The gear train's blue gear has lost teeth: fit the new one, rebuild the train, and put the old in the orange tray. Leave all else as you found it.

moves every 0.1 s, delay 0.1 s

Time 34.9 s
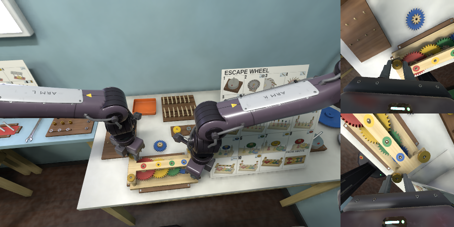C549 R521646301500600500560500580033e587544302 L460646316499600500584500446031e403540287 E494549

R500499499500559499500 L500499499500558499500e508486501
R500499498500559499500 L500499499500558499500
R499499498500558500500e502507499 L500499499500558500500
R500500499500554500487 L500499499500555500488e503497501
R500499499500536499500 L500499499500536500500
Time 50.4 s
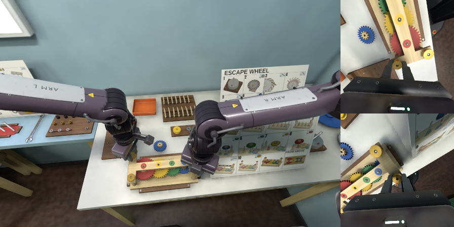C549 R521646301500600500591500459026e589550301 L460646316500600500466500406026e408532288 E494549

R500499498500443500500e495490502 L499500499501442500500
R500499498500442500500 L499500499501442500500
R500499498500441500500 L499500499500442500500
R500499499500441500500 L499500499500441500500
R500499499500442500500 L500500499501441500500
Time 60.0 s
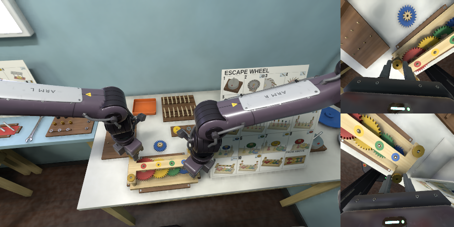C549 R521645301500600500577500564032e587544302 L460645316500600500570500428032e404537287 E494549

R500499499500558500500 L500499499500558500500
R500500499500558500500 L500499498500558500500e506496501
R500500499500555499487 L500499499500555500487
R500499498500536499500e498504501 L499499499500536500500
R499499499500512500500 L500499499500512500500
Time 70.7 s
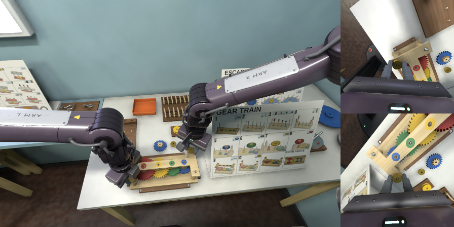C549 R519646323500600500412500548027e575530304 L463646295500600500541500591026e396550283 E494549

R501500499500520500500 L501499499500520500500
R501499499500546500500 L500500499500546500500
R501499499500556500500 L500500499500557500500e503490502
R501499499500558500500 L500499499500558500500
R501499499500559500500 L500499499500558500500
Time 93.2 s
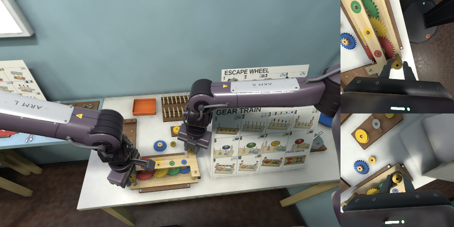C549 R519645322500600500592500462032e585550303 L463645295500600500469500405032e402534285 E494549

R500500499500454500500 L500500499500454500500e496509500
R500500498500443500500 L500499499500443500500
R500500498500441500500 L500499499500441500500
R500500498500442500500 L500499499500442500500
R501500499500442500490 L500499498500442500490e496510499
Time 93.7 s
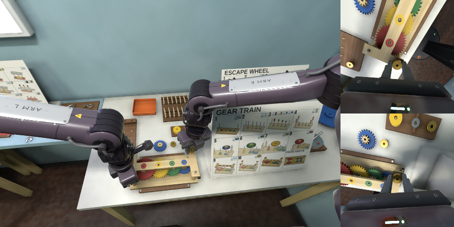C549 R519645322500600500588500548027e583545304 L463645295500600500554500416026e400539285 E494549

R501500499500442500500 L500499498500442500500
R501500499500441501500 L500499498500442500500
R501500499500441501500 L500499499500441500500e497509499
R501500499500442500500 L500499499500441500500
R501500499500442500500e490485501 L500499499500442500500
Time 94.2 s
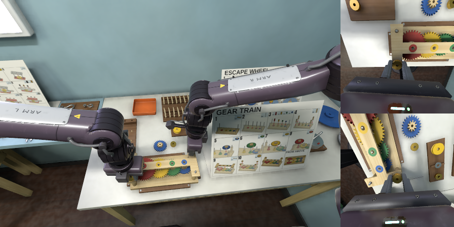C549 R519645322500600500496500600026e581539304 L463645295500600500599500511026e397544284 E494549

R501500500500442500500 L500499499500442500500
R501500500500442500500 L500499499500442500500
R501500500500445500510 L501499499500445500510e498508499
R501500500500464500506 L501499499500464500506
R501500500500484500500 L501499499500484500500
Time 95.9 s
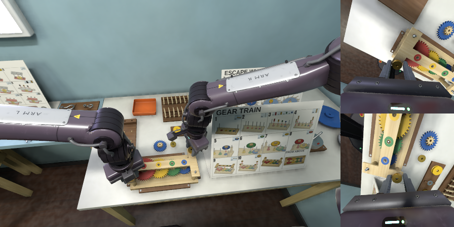C549 R519646322500600500466500594032e579537304 L463645295500600500591500541032e397547284 E494549

R500499499500559500500 L500499499500559500500
R500499498500559500500e504512500 L501499499500559500500
R500499499501558500500 L500500499500558500500e506489502
R500500499500558499500 L500499499500558500500
R500500499500558500500 L500499499500558500500
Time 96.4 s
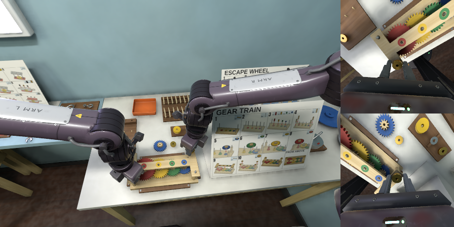C549 R519645322500600500569500572032e583543304 L463645295500600500577500437032e399540285 E494549

R500499499500558500500e502510500 L500500498500558500500e504489501
R500499498500558499500 L500499499500559500500
R499499499500555499487 L500499499500555500487
R500500499500536500500 L500500499500536500500
R500500499500512500500 L500500499500512500500
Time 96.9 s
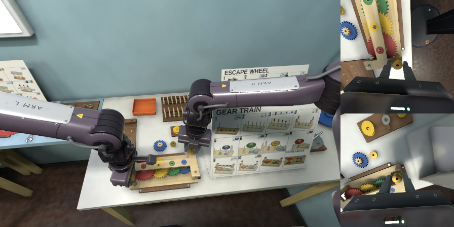C549 R519645322500600500596500473032e585549304 L463645295500600500480500402032e402535285 E494549

R500499499500483500500 L500499499500483500500
R500499499500460500500e496491502 L500499499500459500500e497506500
R500499499501450500500 L500499499500449500500
R500499499501448501500 L500499499500448500500
R500499499500448500500 L500499499500448500490
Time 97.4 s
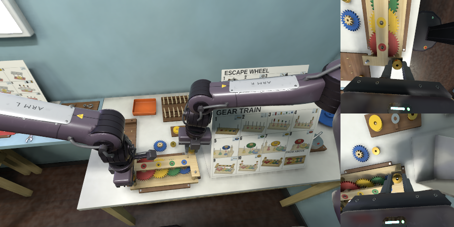C549 R519646322500600500600500510027e584548304 L463645295499600500518500402027e401537285 E494549

R500499499500448500490e494488501 L500499499500449500500e495508499
R501499499500449500500 L500499499500449500500
R500499499500448500500 L500499499501448500500
R500499499500448500500 L500499499501448500500
R500499499500449501500e494488500 L500500499500449500500e498507500
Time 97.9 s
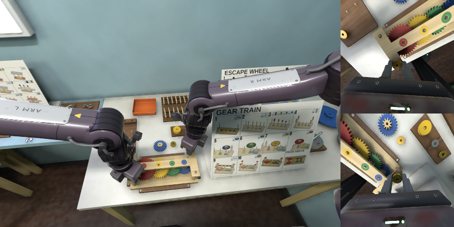C549 R519645322500600500547500588027e582542304 L463645295500600500592500460026e398542284 E494549

R501499499500449501500 L500500499500449500500
R501499499500448500500 L501499499500448500500
R500499499500448500500 L500499499500448500500
R500499499500448500500 L500500499500448500500e500506500
R500499499500449500500 L500500499500448500500
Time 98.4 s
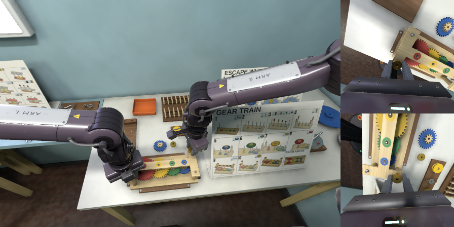C549 R519645322500600500453500588027e579536304 L463645295500600500584500554026e396547284 E494549

R501499499500452500500 L500499499500452500500
R501496499500470500500 L500496499500471500500e501500500
R500494499 L500494499500490500500e503492501
R501496499 L501495499
hold
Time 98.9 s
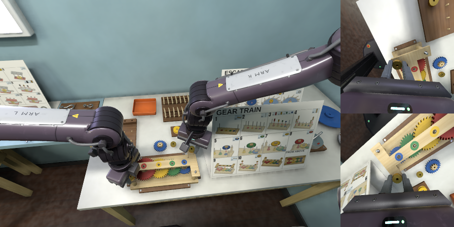C549 R519644322500600499409500541027e577531304 L463644295500600500534500594026e396547283 E494549

R500499499
hold
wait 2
R500495499 L500495499
R500490500501502500500 L499490500500501500500e503487500
R499482503500513500500 L497483505500508500500e502477498
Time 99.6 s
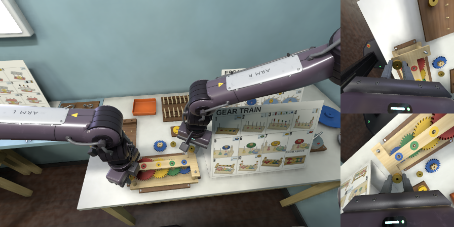C549 R519643322500600499409500541027e577530303 L463643295500600500534500594026e396547283 E494549

R498479506500526500500e501493497 L493478512500517500500
R497485511500539500500 L487485523500530500500
R495494514500548500500 L482494533500541500500
R495500515500552500500 L479499537500545500500e499491497
R495500516500553500500 L479500537501546500500e504492500
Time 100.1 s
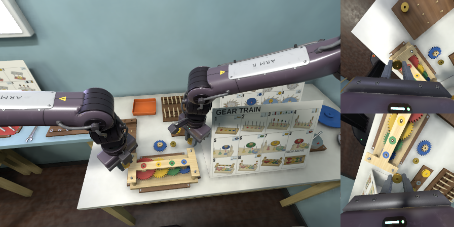C548 R518636328500600500445500583027e578530303 L457636305500600500570500571026e394538281 E494549

R496499515501554500500 L480499536501547500500e504497502
R496499514501554500500 L481499535501547500500
R495502514500553500500 L480504535501547500500
R495508513500551500500 L481512534501544500500
R497525512500543499500 L486528525500532500500
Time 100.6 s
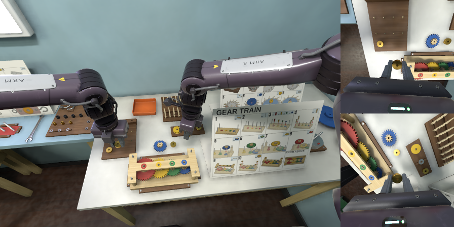C549 R515636336500600500542500591027e576537306 L446637325500600500600500491026e396535281 E494549

R498543509500533499500 L493542514501519500500
R499552504501519500500 L497547505501509500500
R500551500e487528505 L499543500
R500541498 L501533497
R501527498500500500510 L501522497501500500510
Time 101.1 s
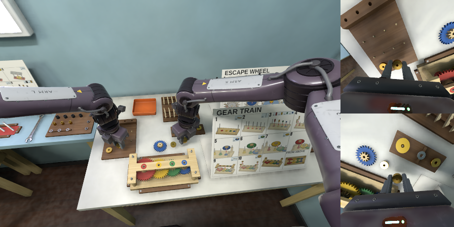C549 R514659340500600499581500558027e570552308 L442658333500600499591500458026e401545286 E494549

R501513498500500500500 L501510498
hold
R500500499 L501500499
hold
hold
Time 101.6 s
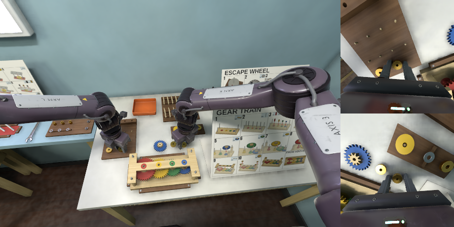C549 R514666340501600500581500558037e568557309 L442664333500600500591500458036e402549288 E494549

hold
hold
R501486498 L500484499
R501471498 L500467498500499500500
R500456499500499501500 L497452494500496501500
R499447496500497501500 L493446487499490501510
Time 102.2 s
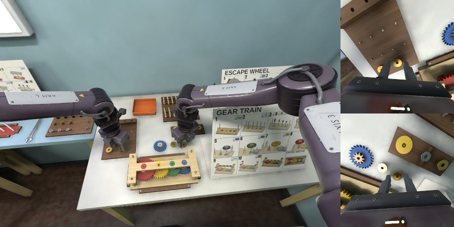C549 R514660340500600500581500559037e570553308 L442657333500600500591500459036e401545286 E494549

R493446487500489500500 L484456475500477500500
R484454475500479499509 L476474464500467500500
R473471464500467499500e486478500 L476489466499469500500e474498474
R467488455500458500500e478484502 L483497475499477500500
R466498452499455500500 L492500487499488500500
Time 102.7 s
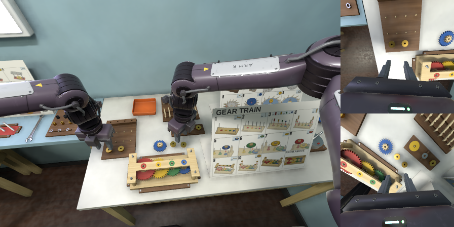C549 R507636331500600500559500581037e571539307 L433639320500600500600500500036e386537272 E494549

R469502454499457500500
R476510463500466500500
R484520474500476500500
R492525485499487501500
R498524495
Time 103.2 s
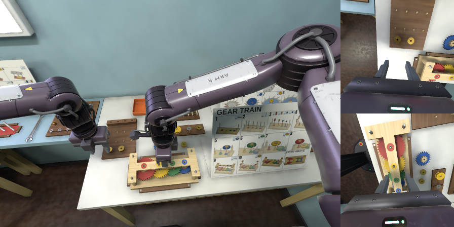C549 R492640310501600500493500600046e558537309 L431639317500600500599500510046e384537270 E494549

R501519499
R501513499501501500477
R501507499
R501502499500500500500
hold
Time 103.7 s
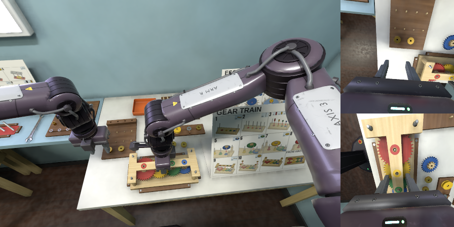C549 R491650308500600500490500599046e555543310 L431639317500600499599500510046e384537270 E494549

hold
hold
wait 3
R501500499500500500490
hold
hold
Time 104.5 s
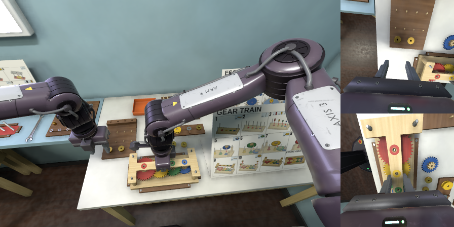C549 R491650309500600500489500599029e555543310 L431639317500600500599500510046e384537270 E494549

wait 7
L502499499
hold
hold
hold
R501493499
R501487499
R501483499 L501499499
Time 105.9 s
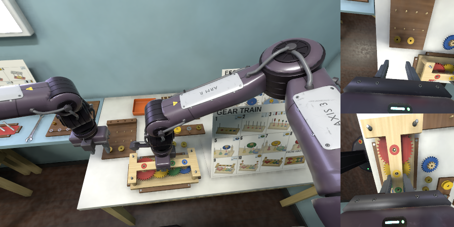C549 R491649308500600500489500599029e555542310 L431639317500600499599500510046e384537270 E494549

R502481497
R509478489
R518478479 L503499498
R530480470 L516499495
R541485467e538488492 L532498491
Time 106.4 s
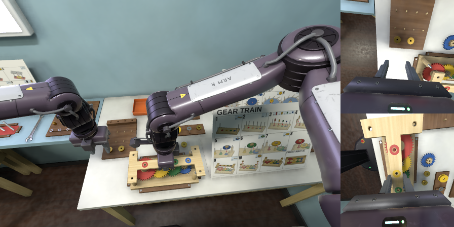C549 R495638304500600500489500599029e561536308 L432639317500600499599500510046e385537270 E494549

R551491476e546490487 L548498487
R558495489 L559498485
R560498499 L563499484
R560499504 L561499484
R560500505 L548499486e534501523
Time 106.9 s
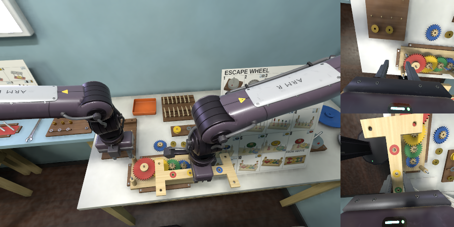C549 R522634295500600500489500599029e588533299 L457638311500600500599501510046e397538283 E494549

R559499505 L533498490e525498515
R557499504 L516498494
R557499504 L504499497
R557499506
R553499506 L498500499
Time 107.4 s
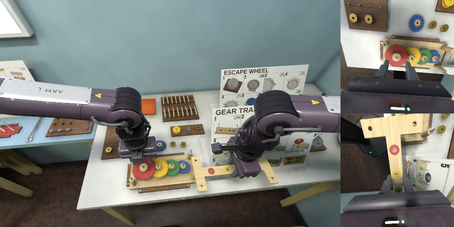C549 R554634298499600500489500599029e617540272 L472638307499600500599501510046e407538290 E494549

R543499504
R531500502
R515499501
R504498501
hold
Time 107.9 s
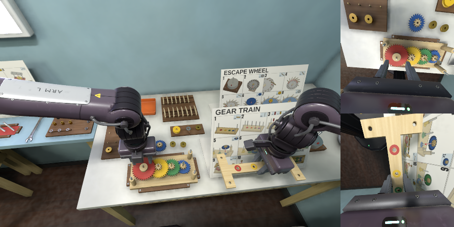C548 R574634300500600500489500599029e626550252 L472638307500600500599500510046e407538290 E494549

R499499499
hold
hold
R499499498
R498499498 L498500499
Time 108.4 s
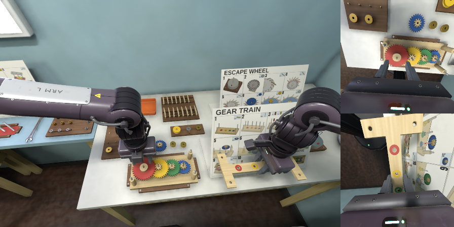C549 R574634300500600500489500599029e626550252 L472638307500600500599500510046e407538290 E494549

hold
hold
R499499499
hold
L499504498
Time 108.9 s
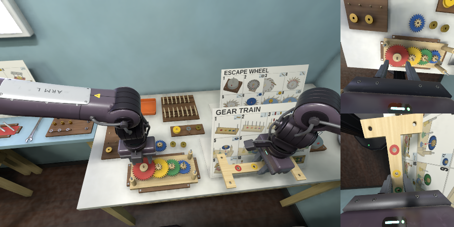C549 R574634300500600500489500599029e626550253 L472638307500600500599500510046e407538290 E494549

L499512498
L499519498
L499524499
L499524499501500500500
L499519499
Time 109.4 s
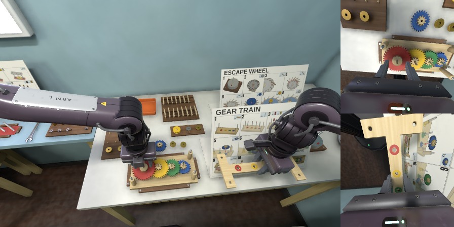C549 R574634300500600500489500599029e626550253 L472648307500600499599500510046e408543291 E494549

L499511498
L499504498
L499500499
hold
L499499499500500500476
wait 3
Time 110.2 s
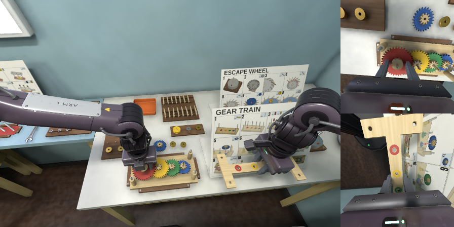C549 R574634300500600500489500599029e626550253 L472652306500600500599500510046e409546292 E494549

hold
L499500499
hold
hold
L499500499500500500490
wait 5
L499492499
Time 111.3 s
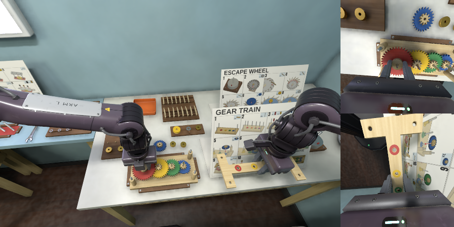C549 R574634300500600500489500599029e626550253 L472652307499600500599501510030e409546292 E494549

L499484499
L500476499
L497472498
L487472500
L473476501e478483484
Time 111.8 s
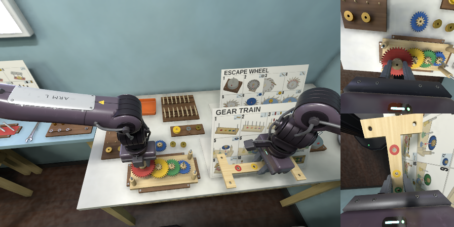C549 R574634300500600500489500599029e626550252 L471643306500600500599500510030e407541290 E494549

L458485503
L448495504
L444505504
L448513505
L462529503e483513486
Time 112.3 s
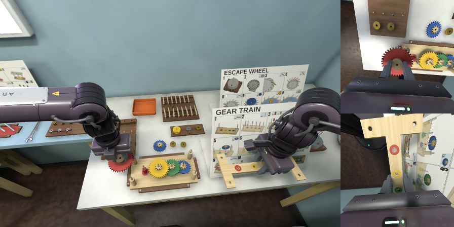C548 R574634300500600500489500599029e626550253 L449637309500600500599500510030e390537277 E494549

L477543501e494518498
L489548501e500527505
L497546500e504531508
L500536499
L500523499501500499516
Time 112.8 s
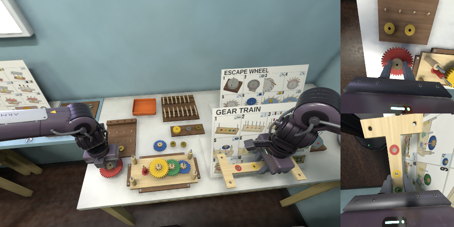C549 R574634300500600500489500599029e626550252 L437658310499600499599501510030e386549275 E494549

L500511498
L500503498
L500500498500500500500
hold
hold
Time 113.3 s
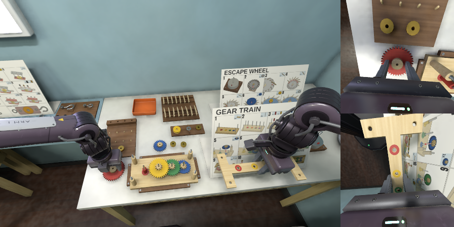C548 R574634300500600500489500599029e626550253 L437665310500600500599500510046e387553276 E494549

hold
hold
L500484499
L500468499
L502452499
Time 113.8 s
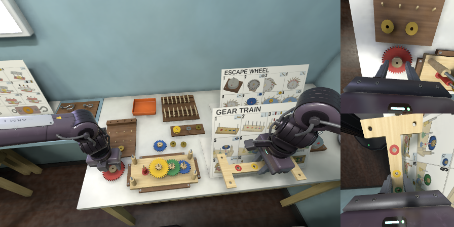C549 R574634300500600500489501599029e626550252 L438660310500600500599500510046e386552275 E494549

L508444499500500500497
L525449498
L543463497e523482522
L556480497e538488534
L563493497e546492537
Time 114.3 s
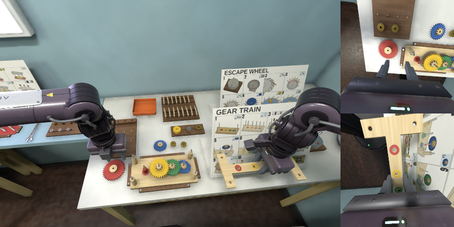C548 R574634301500600500489500599029e627550253 L451637310500600501599500510043e389541277 E494549

L565499496e554491535
L562501496e556495530
L551510496e548506523
L537520497
L519529498
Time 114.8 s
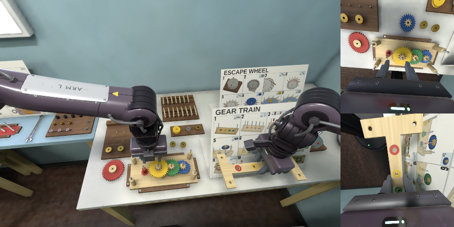C549 R574634300500600500489500599029e626550253 L482639308499600500599501510043e415538293 E494549

L505533499
L498529499e504523503
L498521499501500500476
L499511499
hold
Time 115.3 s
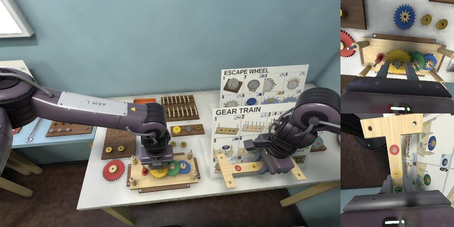C549 R574634300500600500489500599029e626550253 L486654308499600500599501510043e422549297 E494549

hold
hold
hold
hold
hold
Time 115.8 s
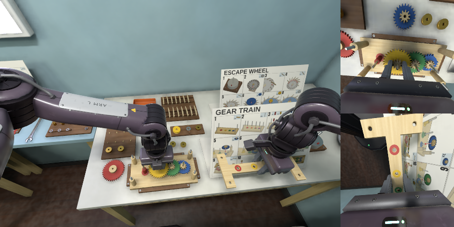C549 R574634300500600500489500599029e626550253 L486654308499600500599501510027e422550297 E494549

L499499498500500499490
hold
L499495499
L500486499
L500476499
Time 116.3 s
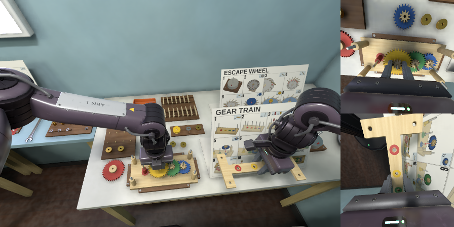C549 R574634300500600500489500599029e626550253 L486652308500600500599500510027e421549296 E494549

L499469499
L492468497
L479471492e480480490
L464479488e471474484
L451490485e462482478
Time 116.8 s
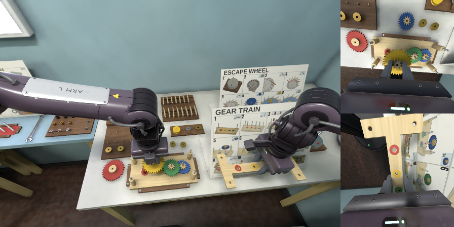C549 R574634300500600499489501599029e626550252 L480637306500600501599500510027e415540293 E494549

L444498482e454492472
L443501481
L443500482
L444499482
L444501482
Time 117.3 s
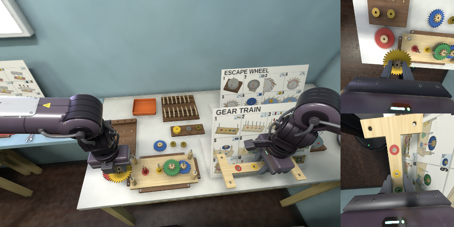C549 R574634300500600500489500599029e626550253 L451636297501600500599499510027e390535276 E494549

L444505482
L452517484
L465535488e485526474
L479547493e495530494
Re499497503 L491550498500500501500e500529505
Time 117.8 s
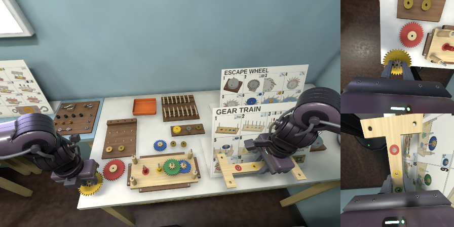C548 R574634301500600500489500599029e627550253 L427647290500600500599500510027e372544253 E494549

L499543500e503525509
L501532499
L501518499501500500517
L500507498
L500501499
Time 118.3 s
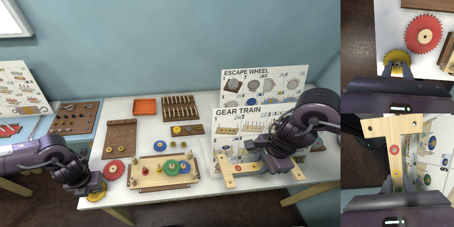C548 R574634300500600500489500599029e627550253 L425665290499600500600501510027e373556255 E494549

hold
hold
hold
hold
hold
L500484499
